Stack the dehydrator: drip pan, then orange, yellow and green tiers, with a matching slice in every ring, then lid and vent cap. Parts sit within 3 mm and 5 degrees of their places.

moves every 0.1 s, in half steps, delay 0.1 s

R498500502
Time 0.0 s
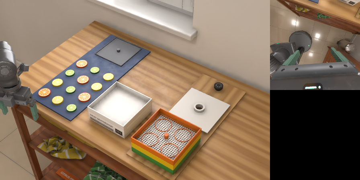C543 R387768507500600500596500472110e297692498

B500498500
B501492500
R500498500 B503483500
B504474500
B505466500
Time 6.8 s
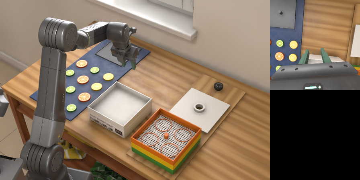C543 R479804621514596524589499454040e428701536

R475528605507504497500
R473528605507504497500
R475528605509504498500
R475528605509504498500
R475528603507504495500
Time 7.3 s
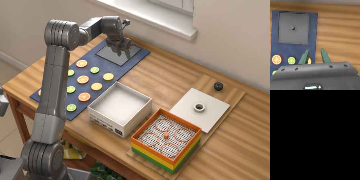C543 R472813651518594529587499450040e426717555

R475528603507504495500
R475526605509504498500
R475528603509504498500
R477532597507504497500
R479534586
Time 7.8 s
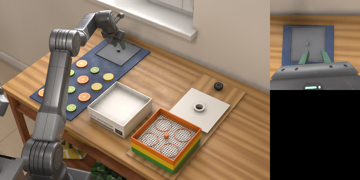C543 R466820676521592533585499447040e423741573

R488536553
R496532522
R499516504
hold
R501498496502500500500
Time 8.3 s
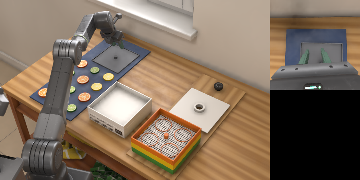C543 R464827684522592534585500447040e422753579

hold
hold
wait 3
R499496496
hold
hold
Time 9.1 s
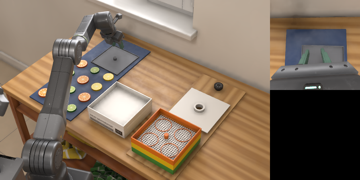C543 R464827684521591534585500447040e422752578

hold
R499498494
R498498489500502500500
R497494483498506502500
R494494476493512505500
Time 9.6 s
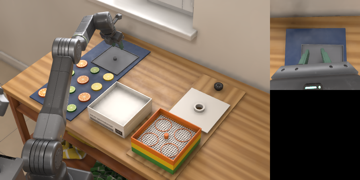C543 R464827682522592533584500445040e422750577

R494494466490520510500
R492496460487526514500
R492494458485528515500
R492494458485528515500
R491498462485528513500
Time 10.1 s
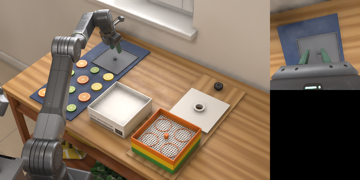C543 R462826672516597517568502427040e422748577

R491500465485528513500
R493506474487522512500
R497508483492516509500
R498510491495510505500
R499506496
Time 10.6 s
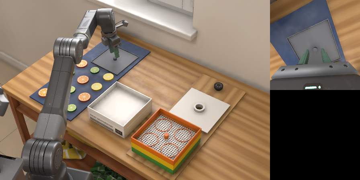C543 R460828667509599505553500415040e424752578

hold
hold
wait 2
R500504498
R500510498
R500514498
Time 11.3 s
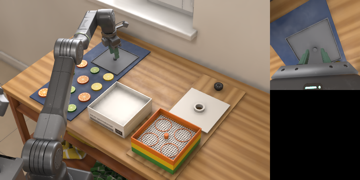C543 R460829667509599505554499416040e424752578

R500514498
R500518498
R500520498
hold
hold
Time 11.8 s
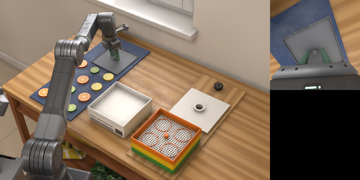C543 R460834667509599505554499416040e424754579

hold
R498498498
R498500498500500500473
hold
R500498498
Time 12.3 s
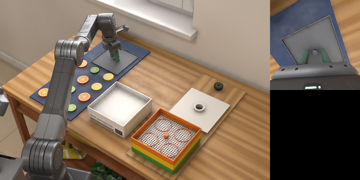C543 R460834667509599505554499416024e424754579

hold
hold
hold
R501494496502500500495
R501476494
R500454488
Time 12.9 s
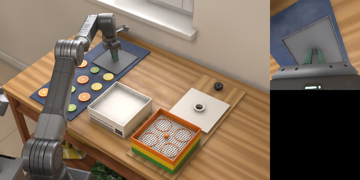C543 R460831666509599506554500416017e424752578

R504440460
R508430428
R510430408
R510442400498498500500
R510456396
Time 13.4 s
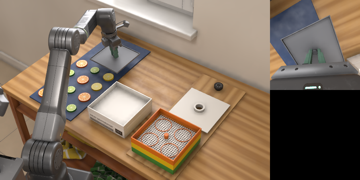C543 R462816648509599506554500416017e424726563

R511466394
R512478390
R512490388
R512496386
R512498386
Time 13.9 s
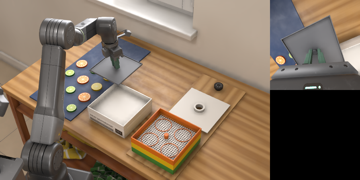C543 R465811618509599506554500416017e424705543

R510498388
R512496388
R512496388500498500500
R512498388
R509502392
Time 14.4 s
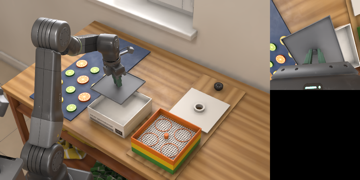C543 R469811587509599506555500417017e424694524

R509504404
R507512434
R503520464
hold
R499504496
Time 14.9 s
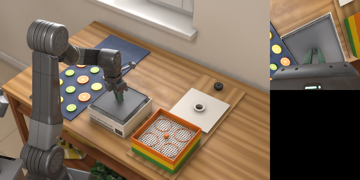C543 R470814572509599506555500417017e424691517

hold
hold
R498514500498500500500
R498530500
R500536502
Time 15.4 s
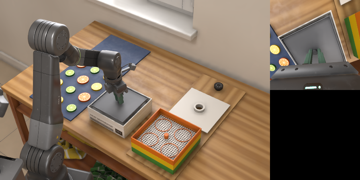C543 R470818572509599505555499417017e425692520

R498530500
R498520498
R498510498
hold
hold
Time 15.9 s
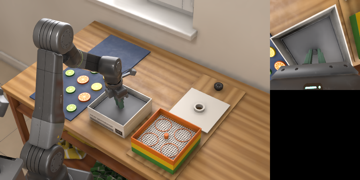C543 R470823572509599505555499417017e427694523

hold
R498500498500500500523
hold
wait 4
R500488500
R500472500
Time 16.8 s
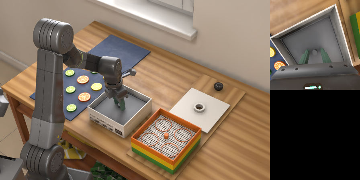C543 R470823572509599505555499417040e427694523

R506450491500502500500
R516430479500506502500
R534432460500512502500
R554454441499516504500
R567474432499518504500
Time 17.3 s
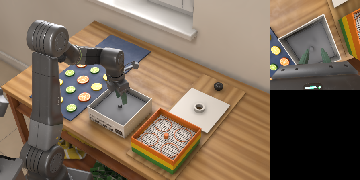C543 R476809566508600504550500413040e425689511

R571482429497520504500
R570484426497520504500
R570488426497520504500
R570492426497520504500
R570494426497520504500
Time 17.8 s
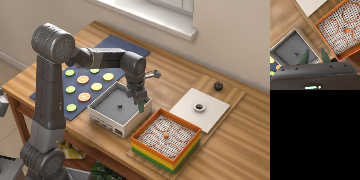C543 R497804544503600501531500405040e433689504

R570494426499520504500
R570494426499520504500
R565502431498516502500
R554518441498512502500
R536530460498508502500
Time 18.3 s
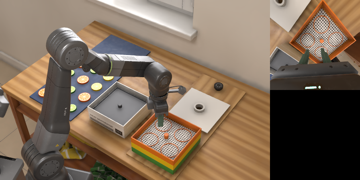C543 R514804526500600501516500401040e445692501

R516534483
R500524498
hold
hold
hold
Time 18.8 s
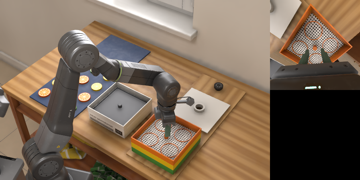C543 R518810523500600500514500401040e449693502

hold
hold
R496500501
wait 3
R498516500
R498532500
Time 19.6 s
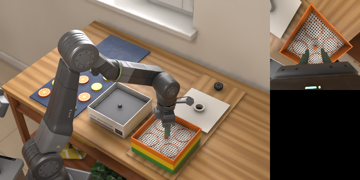C543 R517811523500600500514500401040e449694503

R498536500
R498530500
R498518500
hold
hold
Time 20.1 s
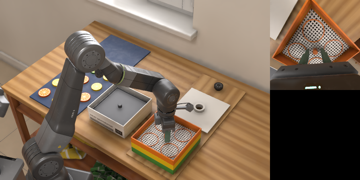C543 R518819523500600500514500401040e453696505

hold
R498498500500500500473
hold
hold
hold
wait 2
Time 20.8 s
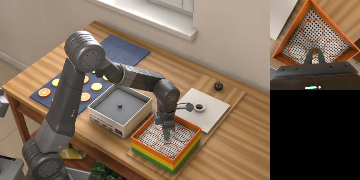C543 R518819523500600500514500401017e453696505

R496490499
R496472501500500498495
R480462518
R453464544
R435476562
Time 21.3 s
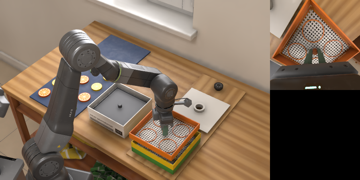C543 R513813528500600500514500401017e446693504

R429486570
R427492571
R426494573
R424496573
R425498571
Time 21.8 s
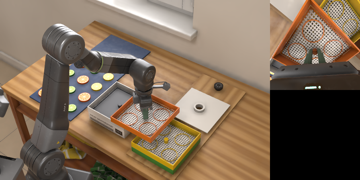C543 R493811548501600499514499401017e435691509

R427498571
R426496573
R429498570
R432500564
R447506551
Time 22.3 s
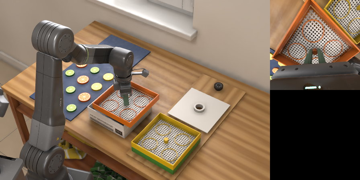C543 R474811567501600499514499401017e427691516

R467514530
R485514513
hold
hold
hold
hold
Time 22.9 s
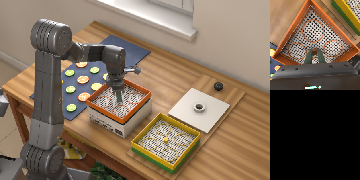C543 R470813572500600500514500401017e426692519

hold
R500498498
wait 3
R501504496500500502500
R501510496
R500510498
R498508498
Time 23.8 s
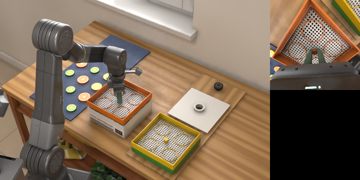C543 R470815572499600499514500401017e427693520

R498508498
R498506498
R498502500
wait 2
R498502498500500500540
R498502498500500500540
R498502498500500500540
R498502498500500500540
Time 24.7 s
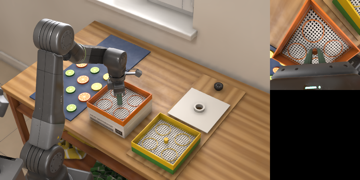C543 R470817572499600499514500401017e428693521

R498502498500500500540
R500498500502500500534
hold
R498498498500500500500
hold
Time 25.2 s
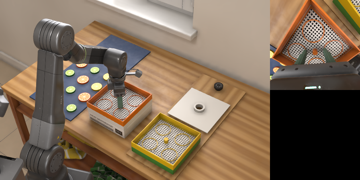C543 R470817572499600500514500401063e428693521

hold
R500488498
R500470498
R491448504
R475426511
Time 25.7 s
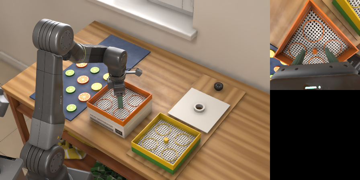C543 R470813572499600500514500401070e426691518

R454432526
R431464541
R414490552
R409498555
R408500553
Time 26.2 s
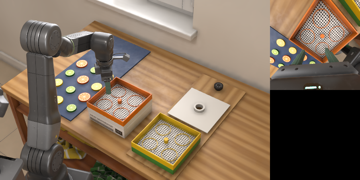C543 R453802582500600500514500401070e417690516

R408500553
R414508552
R421522548
R440548535
R466580518502500500500
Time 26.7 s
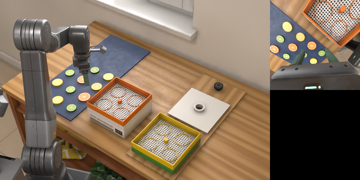C543 R430805597500600499514500401070e409693526

R487596506
R496594501
R498576500
R498552498
R500528498
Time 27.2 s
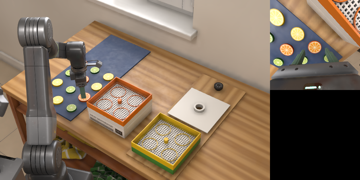C543 R427830599500600500514500401070e409701540

R500510498
hold
hold
R500506498
R500514498
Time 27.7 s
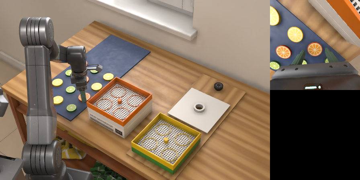C543 R427832598500600500514500401070e409702541

R500516498
R500512498
hold
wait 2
R500498500500500500482
hold
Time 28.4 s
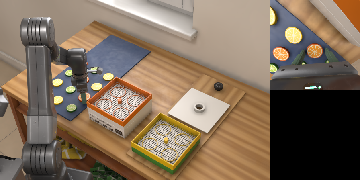C543 R427834598500600500514500401070e409704543

R500500498
hold
hold
hold
hold
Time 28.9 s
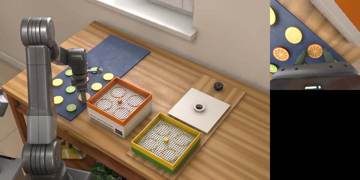C543 R427835599500600500514500401054e409704543

hold
R500488498
R500468498
R501440496
R503412495
R505396493
